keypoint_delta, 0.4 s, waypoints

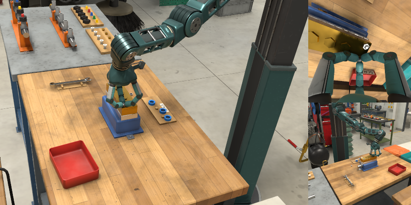R -42 690 1007, 10 99 -9, 29 -12 -95, 9, tips 0 -12 136, 11 7 136, -12 7 136. Base. Camera 807, 5 55 83, 100 -9 0

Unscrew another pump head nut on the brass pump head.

R496501492502499501515501531t500502498i496498497m504498497 B500500500
